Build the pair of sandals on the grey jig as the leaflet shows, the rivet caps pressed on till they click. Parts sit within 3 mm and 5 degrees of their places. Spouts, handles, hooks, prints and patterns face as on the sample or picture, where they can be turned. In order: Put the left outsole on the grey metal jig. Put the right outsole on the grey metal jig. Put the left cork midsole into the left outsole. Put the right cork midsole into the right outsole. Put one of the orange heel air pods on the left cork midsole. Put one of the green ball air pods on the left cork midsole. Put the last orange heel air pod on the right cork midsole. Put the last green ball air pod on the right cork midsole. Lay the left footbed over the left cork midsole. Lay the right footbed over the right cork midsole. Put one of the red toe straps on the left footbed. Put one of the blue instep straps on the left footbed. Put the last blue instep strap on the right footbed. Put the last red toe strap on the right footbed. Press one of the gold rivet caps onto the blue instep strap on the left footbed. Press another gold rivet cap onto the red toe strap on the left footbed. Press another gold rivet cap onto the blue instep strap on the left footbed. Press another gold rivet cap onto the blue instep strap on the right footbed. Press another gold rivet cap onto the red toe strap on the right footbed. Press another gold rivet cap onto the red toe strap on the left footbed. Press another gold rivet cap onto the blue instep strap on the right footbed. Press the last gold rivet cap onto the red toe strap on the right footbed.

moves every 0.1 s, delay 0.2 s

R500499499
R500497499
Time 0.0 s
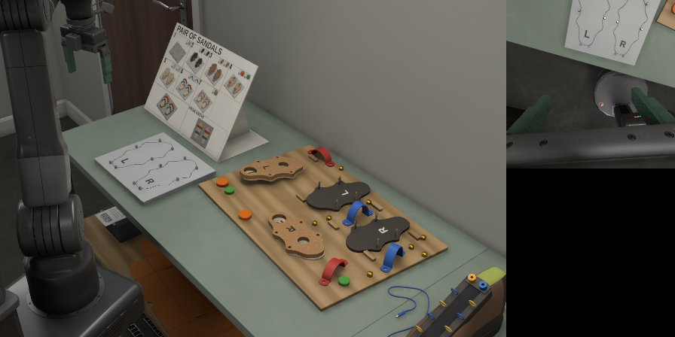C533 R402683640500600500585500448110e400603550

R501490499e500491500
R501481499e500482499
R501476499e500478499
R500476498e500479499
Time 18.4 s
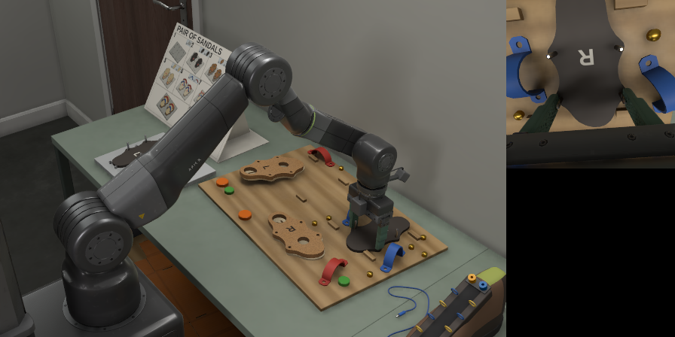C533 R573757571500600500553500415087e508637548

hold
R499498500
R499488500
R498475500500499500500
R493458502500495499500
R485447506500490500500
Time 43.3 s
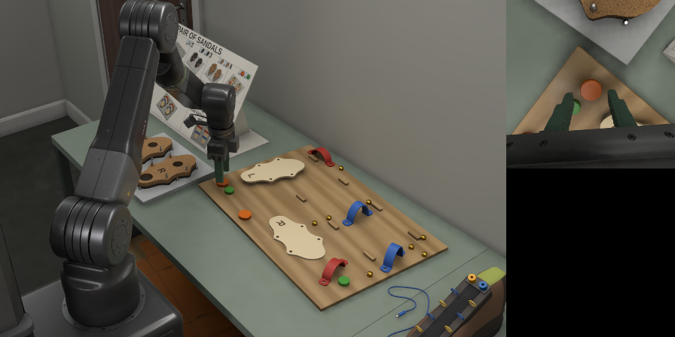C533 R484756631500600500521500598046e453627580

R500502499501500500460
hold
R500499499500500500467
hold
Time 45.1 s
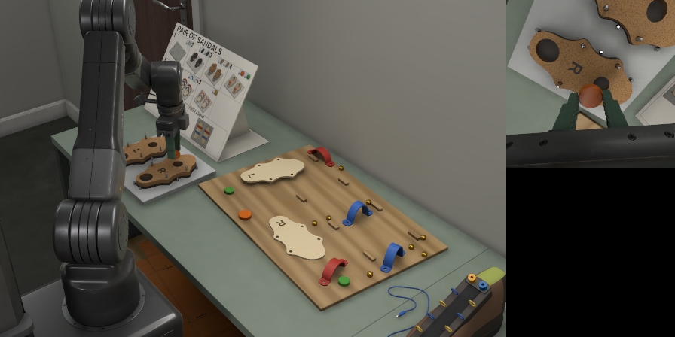C533 R444743645500600500522500598032e429621579

R443499520
R447504518
R454510515
R472516509
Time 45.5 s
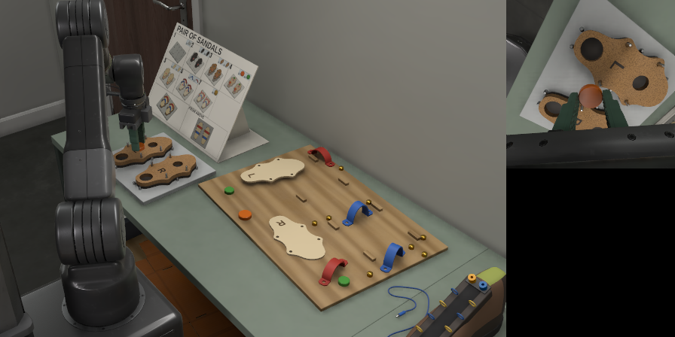C533 R419743654500600500522500598032e416627582

R489518503
R498512500
hold
R501500499
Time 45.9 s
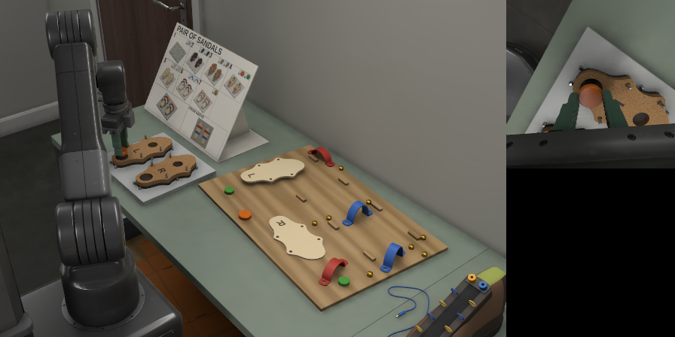C533 R411750657500600500522500598032e411632585

hold
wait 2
R499502499
R499505499
R499506499
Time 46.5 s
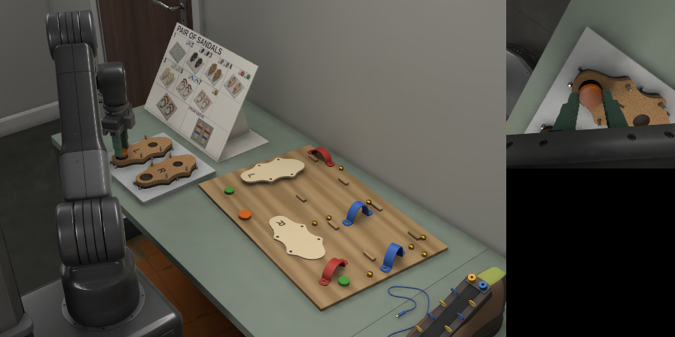C533 R412751657500600500522500598032e411633585

R500504499
R500503499
R500503499500501500511
hold
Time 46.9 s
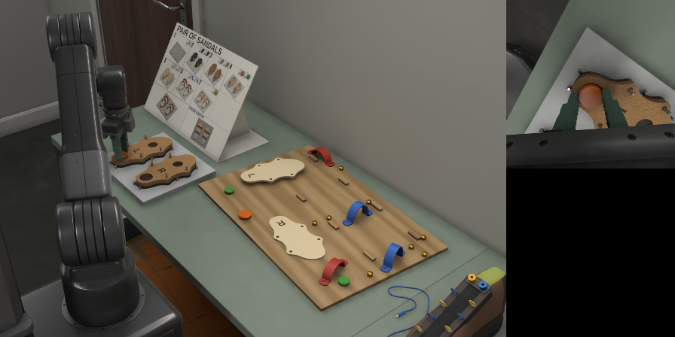C533 R411753657500600500522500598032e411634586

R500499499500500500500
hold
hold
hold
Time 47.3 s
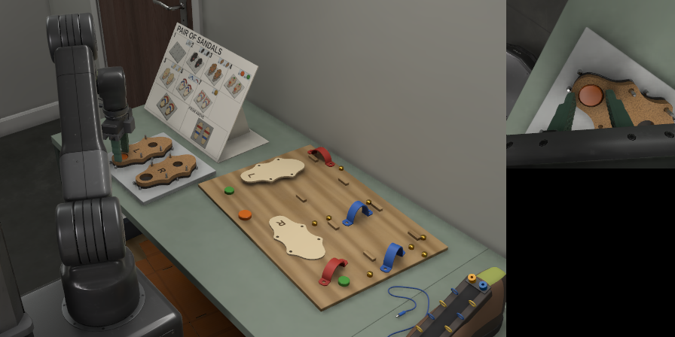C533 R411754657500600500522500597043e411634586

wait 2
R506489497
R515479493
R531478485
R546485477500500500495
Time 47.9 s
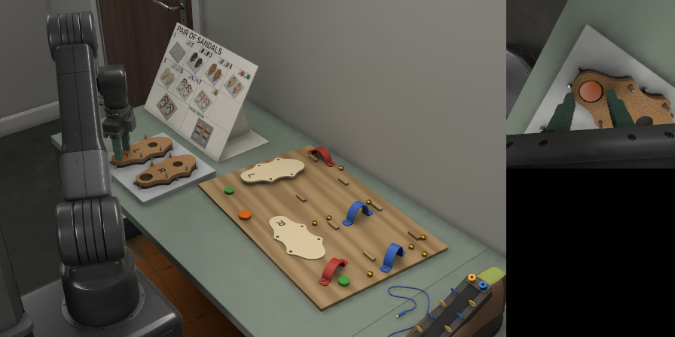C533 R414749656500600500522500598043e413631584

R554491474
R556495473
R556498473
R556498473
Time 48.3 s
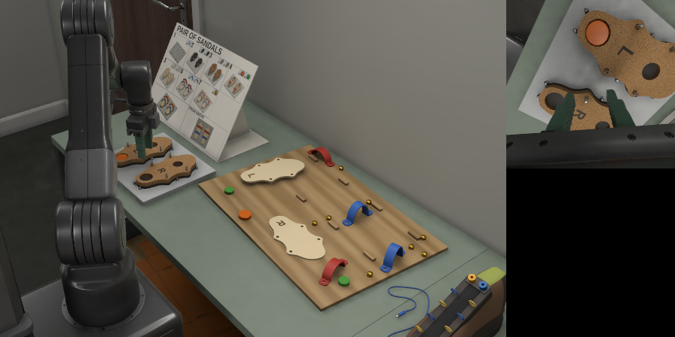C533 R439745644499600500522500598038e425622579

R556498473
R556498473
R556499472
R555499473
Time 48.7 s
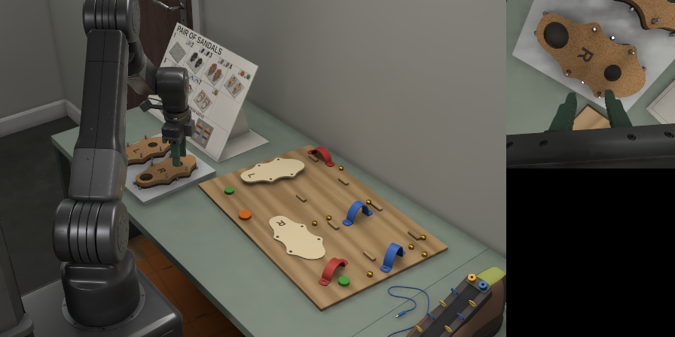C533 R461745634499600500522500598038e439618575

R554502474
R549507475
R534513482
R517515491
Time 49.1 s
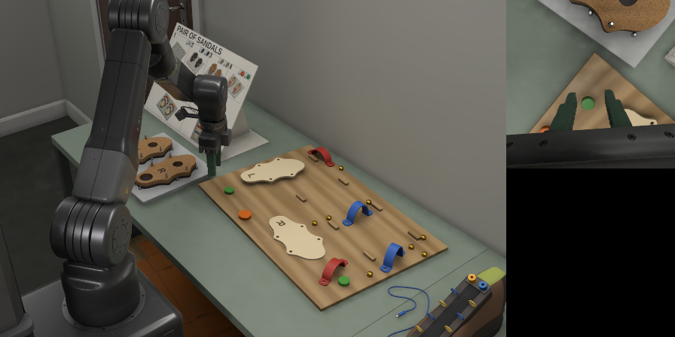C533 R486747622499600500522500598038e452617572

R505509497
hold
R500499499
hold
